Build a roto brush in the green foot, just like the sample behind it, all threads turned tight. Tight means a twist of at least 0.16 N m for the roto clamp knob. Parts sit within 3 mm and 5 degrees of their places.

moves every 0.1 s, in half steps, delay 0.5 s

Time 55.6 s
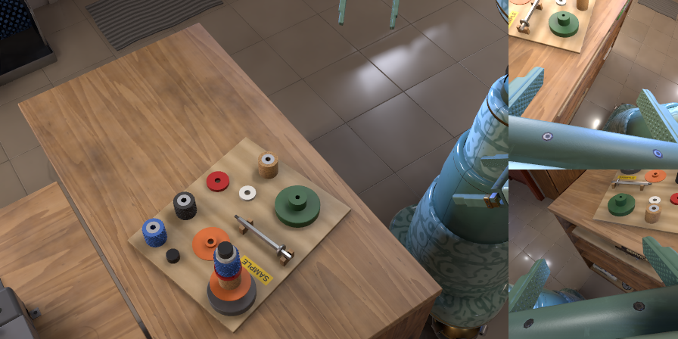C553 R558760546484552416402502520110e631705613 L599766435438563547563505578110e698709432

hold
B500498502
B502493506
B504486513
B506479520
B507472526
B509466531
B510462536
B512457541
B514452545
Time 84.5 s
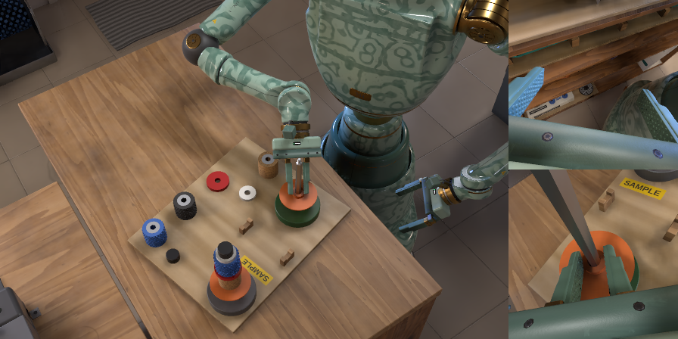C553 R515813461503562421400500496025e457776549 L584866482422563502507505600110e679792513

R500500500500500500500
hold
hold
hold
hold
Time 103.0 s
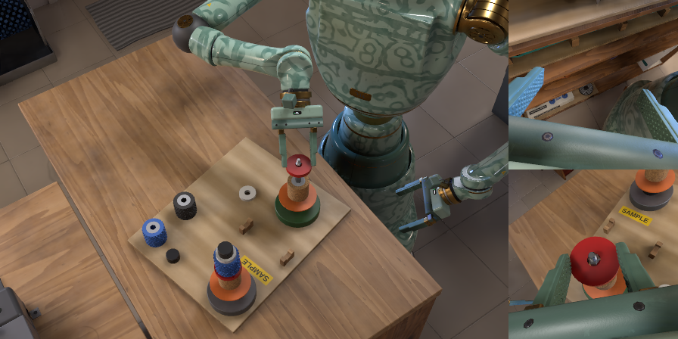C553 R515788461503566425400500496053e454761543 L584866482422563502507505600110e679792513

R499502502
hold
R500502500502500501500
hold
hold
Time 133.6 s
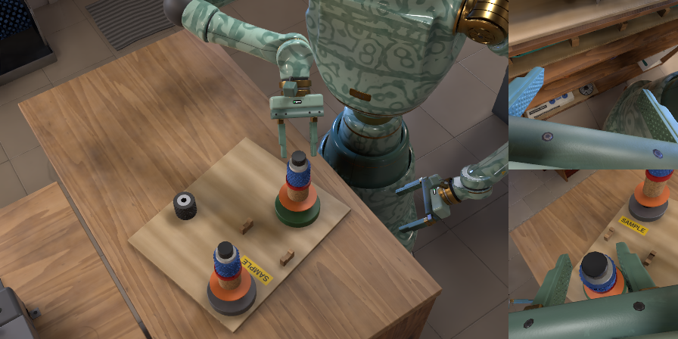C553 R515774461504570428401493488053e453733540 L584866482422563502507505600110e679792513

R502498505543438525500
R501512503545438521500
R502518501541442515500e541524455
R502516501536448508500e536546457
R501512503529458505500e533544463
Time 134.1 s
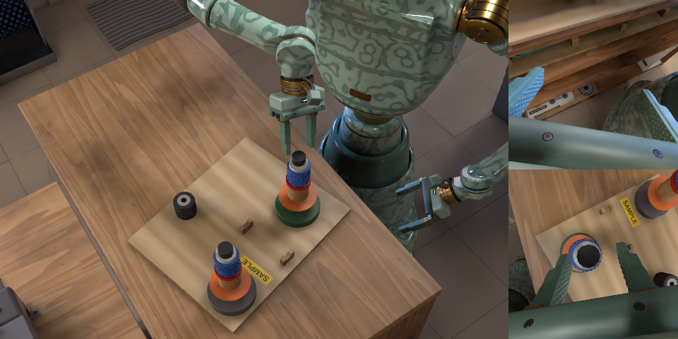C553 R515770463502592461425475438053e461720534 L584866482422563502507505600110e679792513

R499508502520472505500e525536474
R500504500510486502500e516522485
hold
hold
R499500502
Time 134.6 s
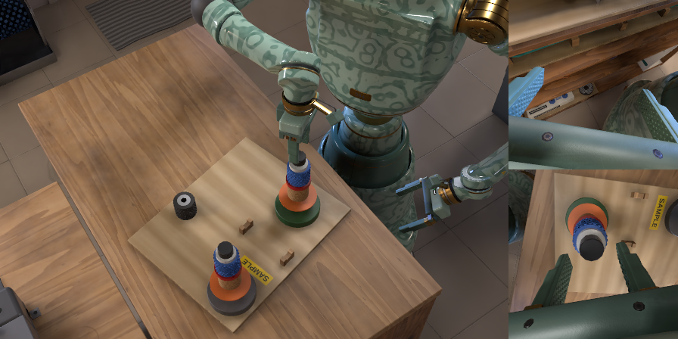C553 R515774463501600496469497405053e472727523 L584866482422563502507505600110e679792513

R499502502499500502490
R499512502e499518497
R501524503e496540498
R502530501e500546496
R500528500e502542496
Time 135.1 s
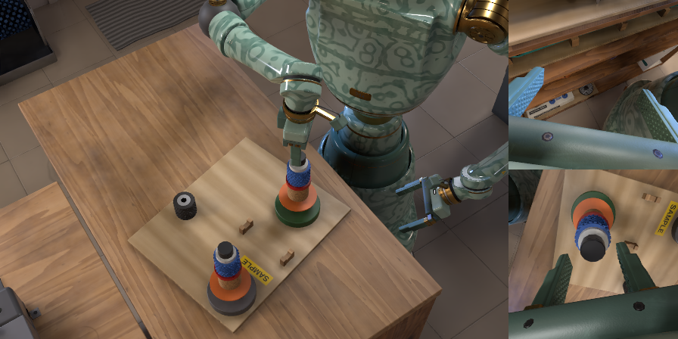C553 R515774463500600501475501403053e474730521 L584866482422563502507505600110e679792513

R500516500
hold
hold
R501500503500500500460
R500500500500500500460
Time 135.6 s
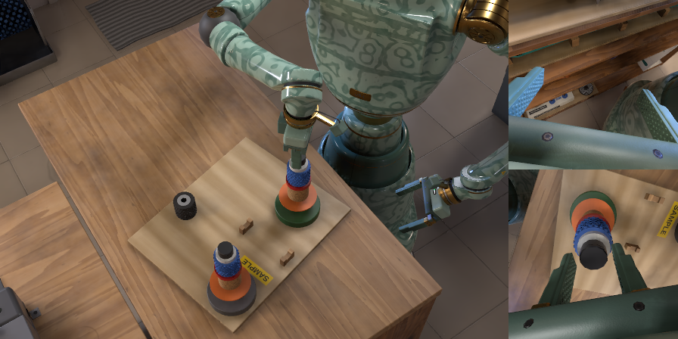C553 R515780463500600500475500403043e474738520 L584866482422563502507505600110e679792513

R500500500500500500461
hold
hold
hold
R499500502498508499500
R500500500498550499500e496504503
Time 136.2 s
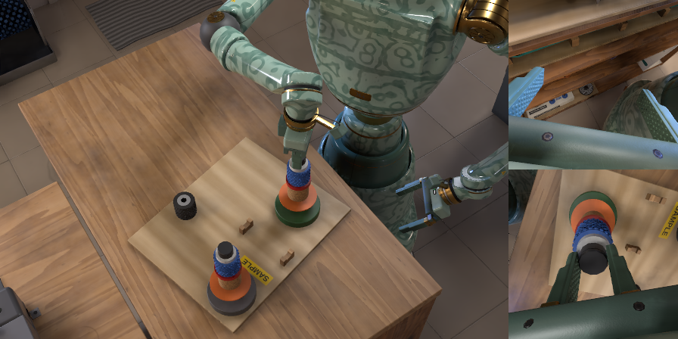C553 R515781463500600500475500403031e474739520 L584866482422563502507505600110e679792513

R500500500498594499500
R500500500498612499500
R500500500498614499500
R500500500497616501500
R500500500499616502500
R500500500499616502500
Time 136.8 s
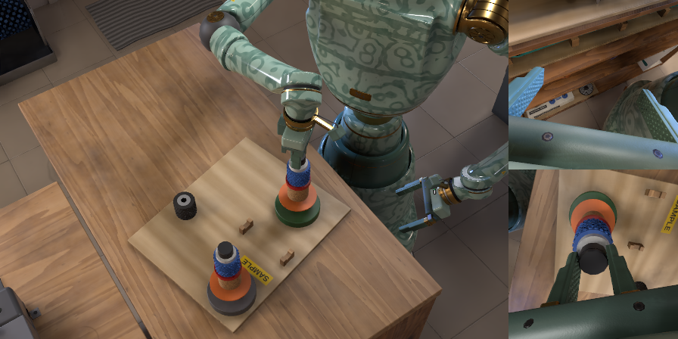C553 R515781463500600500451500413031e473738520 L584866482422563502507505600110e679792513

R499500502497616501500
R497500501497616501500
R497500501499616502500
R500500500499616502500e516456503
R500498500499616502500
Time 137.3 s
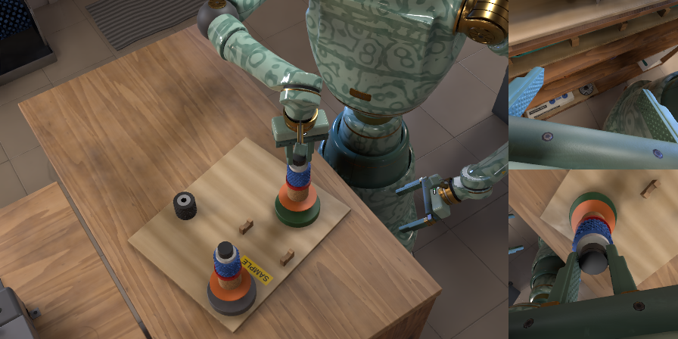C553 R515781463501600500400501503031e473728521 L584866482422563502507505600110e679792513

R499498502500616500500
R500498500498618499500e518460504
R500498500497618501500
R500498500497616501500
R498498499497616501500e510482502
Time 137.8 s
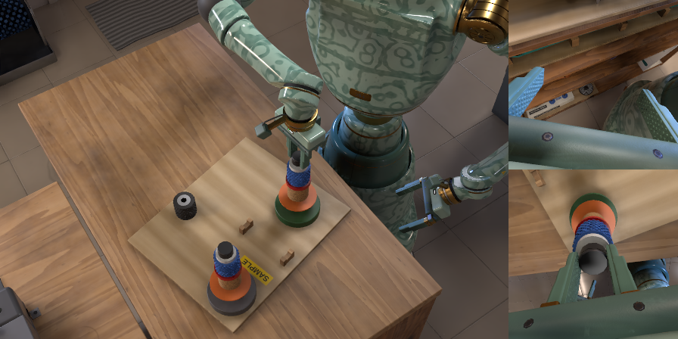C553 R515781463500600500457500590031e476717523 L584866482422563502507505600110e679792513

R498498499497616501500e502496501
R498498499497616501500e502496501
R498498499497618501500e502496501
R498498499497618501500e499498502
R498498499497616501500e499498502
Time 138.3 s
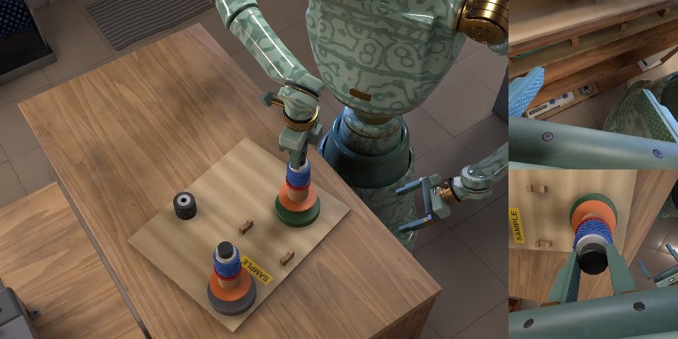C553 R515781463500600500561500579031e480709523 L584866482422563502507505600110e679792513

R498498499497616501500e499498502
R500498500499618502500e502498501
R500498500499620502500e500502500
R497498501497618501500e503496499
R497498501497618501500e505488503
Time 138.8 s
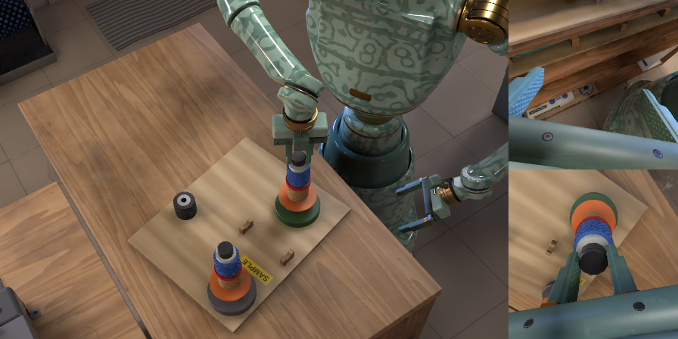C553 R515782463501600500598499482031e480709523 L584866482422563502507505600110e679792513

R500498500497616501500
R500498500497614501500
R500498500497608501500e538458505
R498498499497570501500e532464507
R498498499497524501500
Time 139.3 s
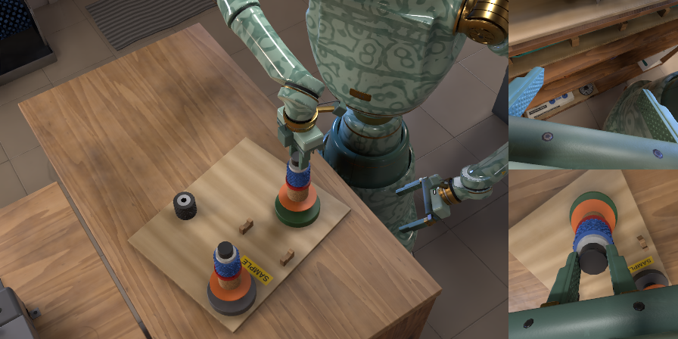C553 R515782463500600500528500404031e481708524 L584866482422563502507505600110e679792513

hold
hold
R498498499499500502510
hold
hold
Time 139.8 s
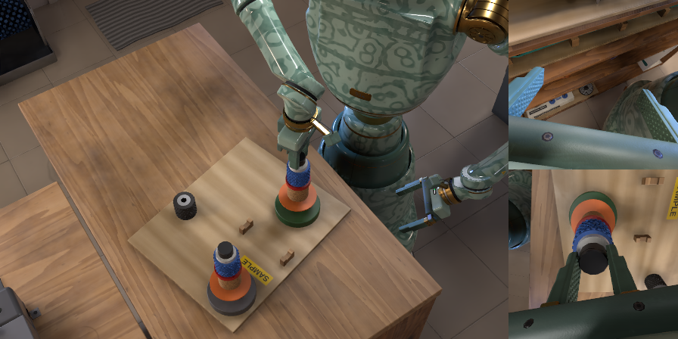C553 R515782463501600501446501416031e488700524 L584866482422563502507505600110e679792513

hold
R501500503500478500500
R501500503500434500500
R500500500500402500500
R500498500500390500500
